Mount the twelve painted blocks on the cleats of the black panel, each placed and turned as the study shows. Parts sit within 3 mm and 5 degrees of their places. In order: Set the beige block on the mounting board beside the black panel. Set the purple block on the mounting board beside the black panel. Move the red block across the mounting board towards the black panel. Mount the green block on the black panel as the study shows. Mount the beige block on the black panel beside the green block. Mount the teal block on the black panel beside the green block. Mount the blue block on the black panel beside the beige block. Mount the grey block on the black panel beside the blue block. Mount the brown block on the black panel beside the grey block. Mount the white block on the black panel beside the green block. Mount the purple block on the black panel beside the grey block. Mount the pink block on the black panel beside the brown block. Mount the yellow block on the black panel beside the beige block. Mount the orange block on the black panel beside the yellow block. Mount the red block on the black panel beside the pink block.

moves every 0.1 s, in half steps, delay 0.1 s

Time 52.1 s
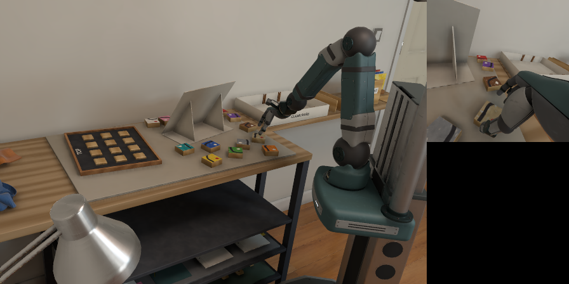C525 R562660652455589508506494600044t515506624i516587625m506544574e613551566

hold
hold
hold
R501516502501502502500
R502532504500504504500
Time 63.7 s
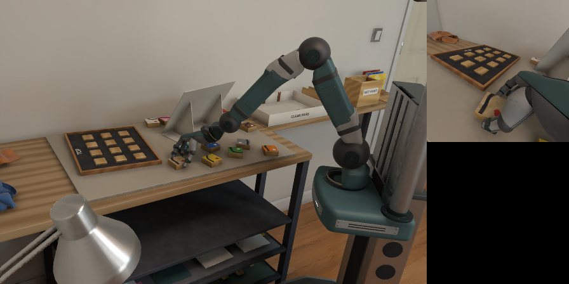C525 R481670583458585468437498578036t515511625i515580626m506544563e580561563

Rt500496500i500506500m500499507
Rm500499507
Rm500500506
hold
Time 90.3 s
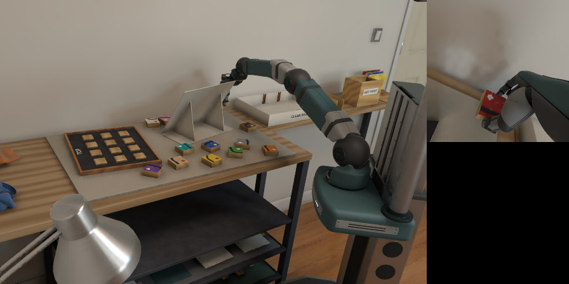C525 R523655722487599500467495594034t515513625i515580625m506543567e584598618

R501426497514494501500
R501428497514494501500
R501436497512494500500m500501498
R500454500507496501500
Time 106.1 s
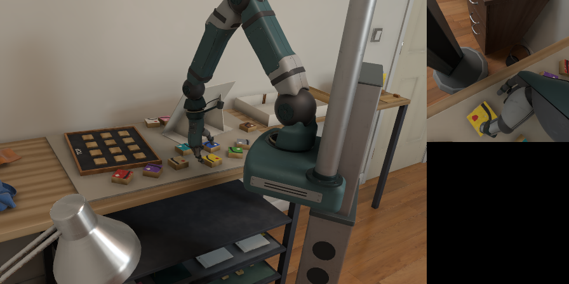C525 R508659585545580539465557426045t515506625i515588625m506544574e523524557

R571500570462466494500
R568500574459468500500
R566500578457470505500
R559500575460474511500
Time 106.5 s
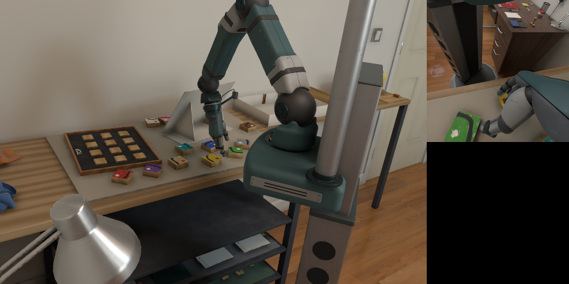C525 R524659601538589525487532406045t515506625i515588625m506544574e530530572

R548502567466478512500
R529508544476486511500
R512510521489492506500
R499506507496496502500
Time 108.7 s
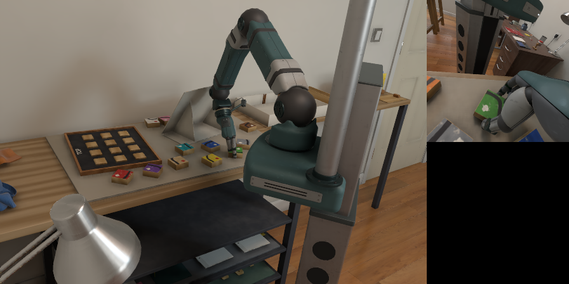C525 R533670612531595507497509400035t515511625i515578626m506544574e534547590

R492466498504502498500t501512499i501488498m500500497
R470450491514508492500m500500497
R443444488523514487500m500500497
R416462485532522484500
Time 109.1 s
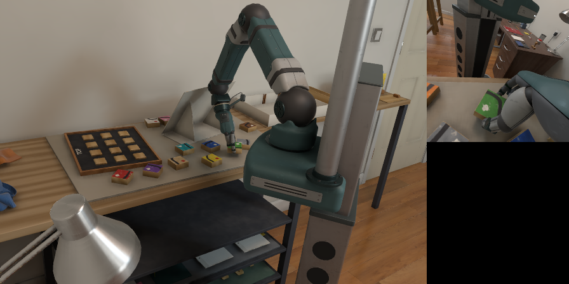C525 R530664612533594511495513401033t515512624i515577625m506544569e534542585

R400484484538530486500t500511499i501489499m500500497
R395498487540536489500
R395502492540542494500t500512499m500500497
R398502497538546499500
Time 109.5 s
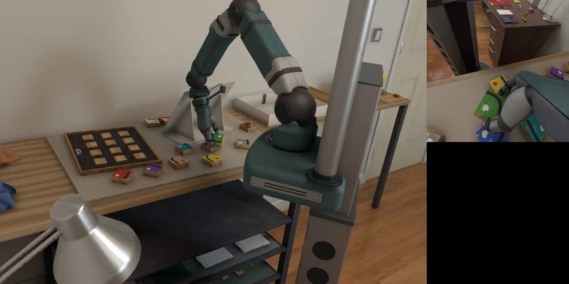C525 R513658609545585525481537409034t515512624i515577625m506544566e524537575

R399502503537550505500
R399502508534554508500m500501499
R398502510530558513500
R400500514527560515500
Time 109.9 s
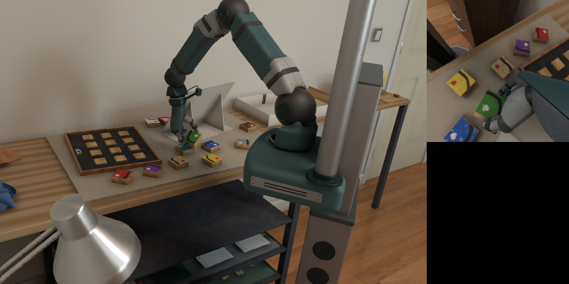C525 R490658608556578529452559435033t515512624i515578626m507544564e515538569

R400500517524562519500
R400500521522566522500
R399498524519568526500
R402500525515568528500
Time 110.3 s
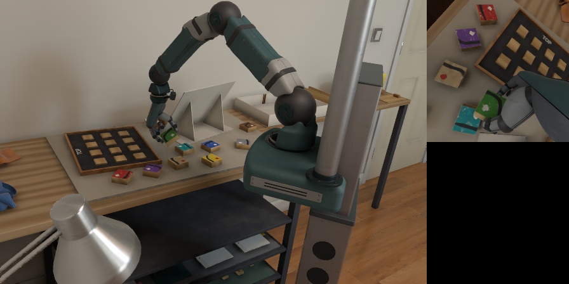C525 R465658610557581516422559481034t515512624i515578626m506545563e510542567

R404500528510568531500
R406500532507568533500
R405498534504568537500
R406498536501568538500
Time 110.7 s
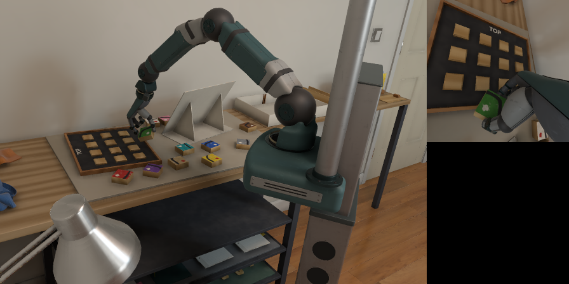C525 R444658615542591497413541529034t515512624i515578626m506545563e505548568

R408500540497566540500
R410502543496566543500
R412502544493564545500
R421502544491558542500
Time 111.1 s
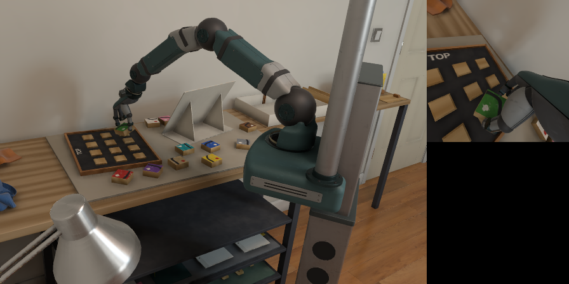C525 R422658623509598482430519569034t515512624i515578626m506545563e501555569

R433504539489548538500
R456510529494532526500
R479512516497516515500
R493508508
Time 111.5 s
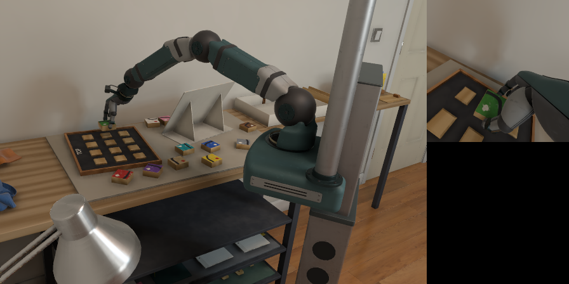C525 R407658629478595477452510587034t515512624i515578626m506545563e498565571

hold
R502500504501500502500
R501500502
hold
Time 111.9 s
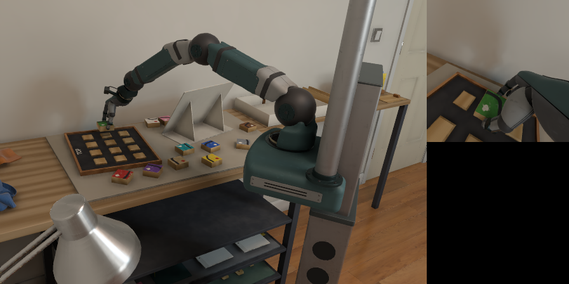C525 R405659631473594478456508589034t515512624i515578626m506545563e497566572

R500504500
R504518503498502501500
R505532504499504503500
R502530504
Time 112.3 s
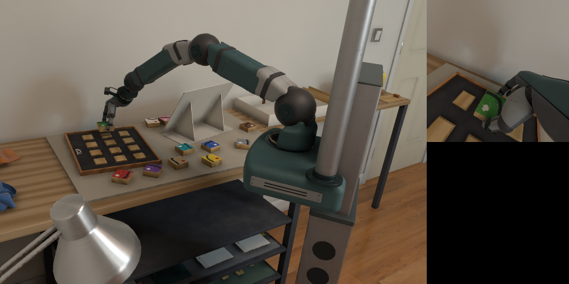C525 R406661631473594478456508590034t515512624i515578626m506545563e497567572

R501522502
R500514500
R500510500
R500508500
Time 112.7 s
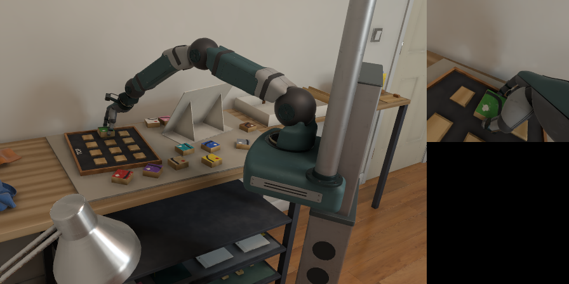C525 R406666631471593478457508590034t515512624i515578626m506545563e497570573

R500508500
R500506500
R500504500t501509500i500491499
Rt500503500i500497500
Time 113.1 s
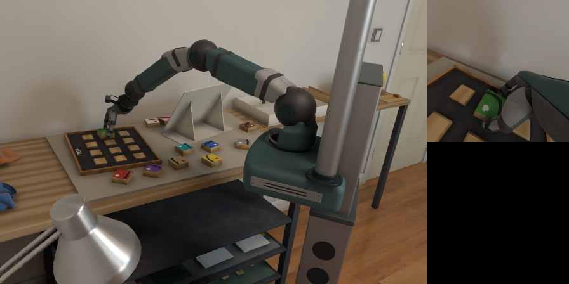C525 R406668631471593478457508590034t515512624i515578626m506545563e496572573

Rt500499500i500501500
Rt500497500i501503500
Rt500497500i500503500
hold
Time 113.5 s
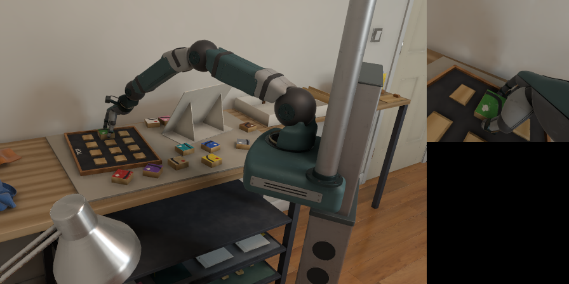C525 R406668631471593478457508590037t515510624i515580626m506545563e496572573

Rt500501500i500503500m500499504
Rt500501500m500498507
Rm500498507
Rm500500506
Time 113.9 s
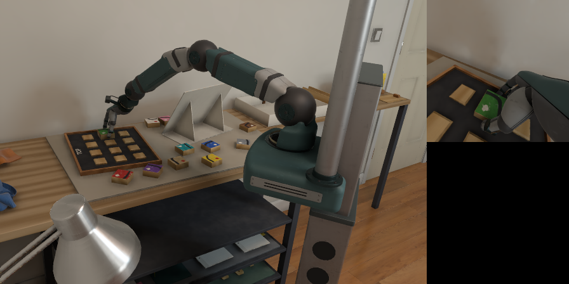C525 R406668631471593478457508590038t515510624i515583626m506543568e496572573

Rm500501504
R500498500m500501503
R500482500
R502466499499500498500t500497500i500504500
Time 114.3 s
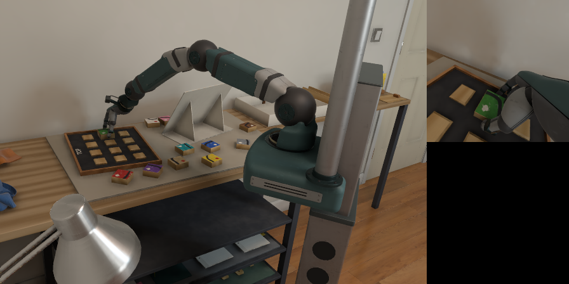C525 R406668631471593478457508590039t515510624i515583626m506544573e496572573

R506452494501494493500
R512446489504482486500
R525462479508466473500
R538484470511450462500
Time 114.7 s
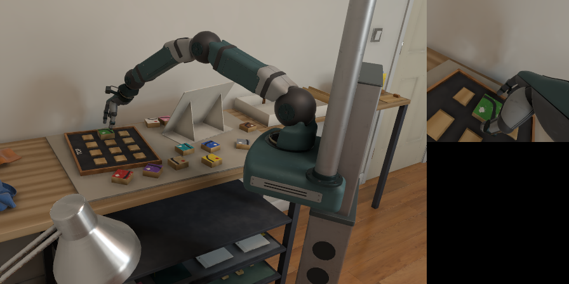C525 R407659630477595478452509587043t515507624i515587626m506544574e498565572

R544496464511440457500
R547498460508434457500
R547498458506430458500
R547500458503428460500
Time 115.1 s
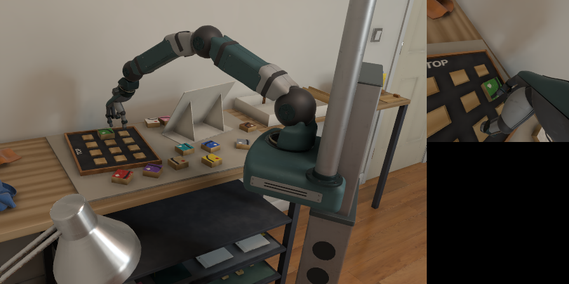C525 R420657622519597486421524557043t515507624i515587626m506544574e499560570

R550500459499426462500
R550500459496424463500
R552502458493424467500
R554502457492424468500
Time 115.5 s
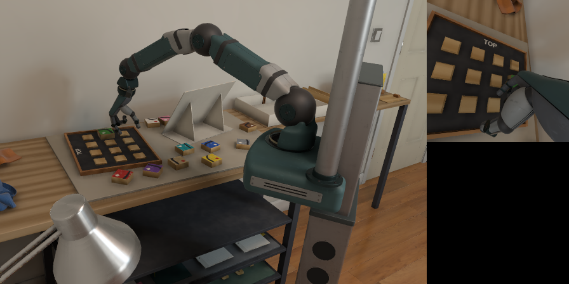C525 R431656614548588506412547509043t515507624i515587626m506544574e498558567

R555500456488422470500
R556500457485422472500
R557502459481424474500
R557500459478424478500
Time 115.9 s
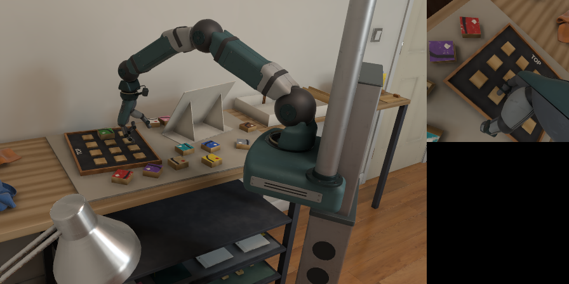C525 R444656606555578529434562457043t515507624i515587626m506544574e498555565

R557498459475424480500
R559498458471426481500
R560498460468428483500
R561500462464430484500
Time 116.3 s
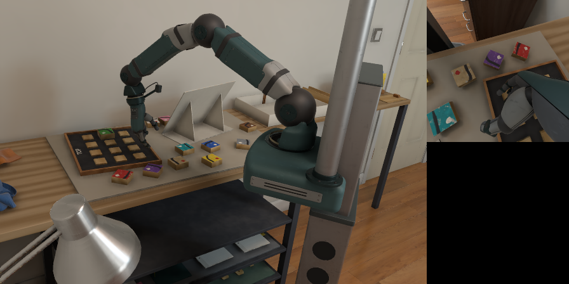C525 R456655598545578543478556420043t515507624i515587626m506544574e499551562

R560498464461432487500
R560498464457434489500
R561496466454436491500
R560498467452440492500
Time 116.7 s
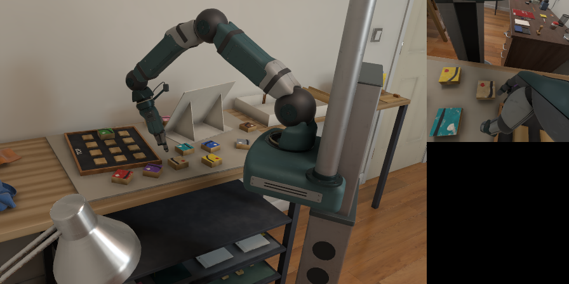C525 R469655590531587538528530409043t515507624i515587626m506544574e501547560

R554500470454448496500
R546500475460458497500
R530508484471472498500
R516518491483486498500
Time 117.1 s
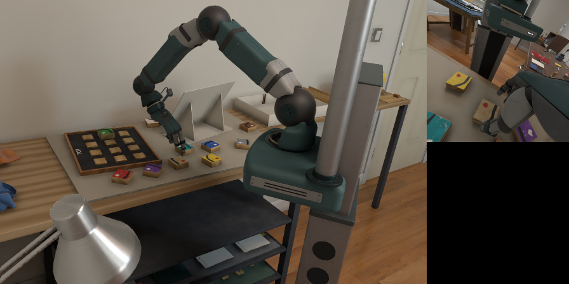C525 R479655583522596519560502420043t515507624i515587626m506544574e502545560

R505526497
R502526499
R500516500
hold
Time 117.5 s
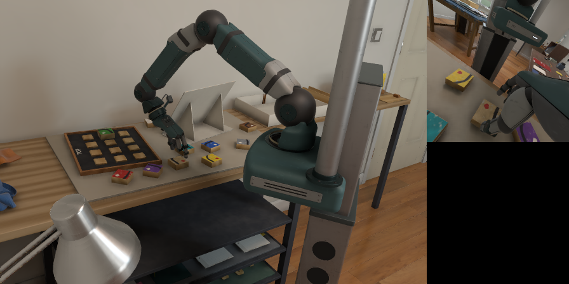C525 R481660582523596515563497422043t515507624i515587626m506544574e501548562

hold
R499516498
R498532496502500499500
R496536497
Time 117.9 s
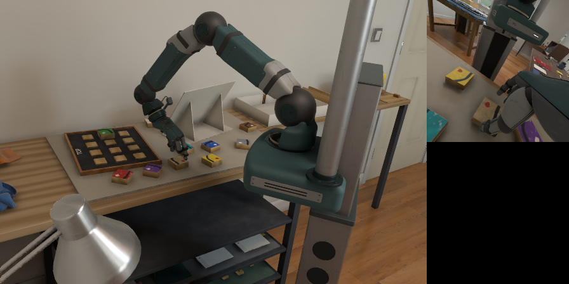C525 R480663582523596515563497422043t515507624i515587626m506544574e500549562

R498530501t501505500i500496500
R501524502
R501516502t500504500i500496500
R500508500t500504500i500496500
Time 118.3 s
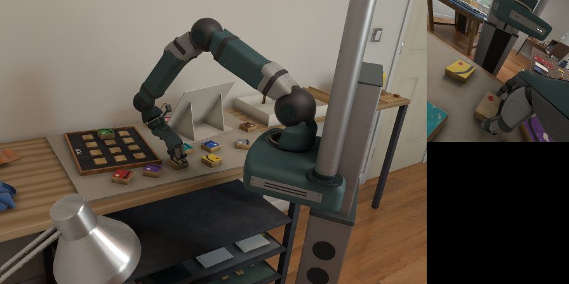C525 R480669582523596515563497422039t515510625i515584626m506544574e498554563

Ri500495500
Rt500503500
Rt500500499i500499500
Rt500504500i500495500m500500499
Rt501508499i501491499m500500497
R500500500502502499500t501510500i501490499
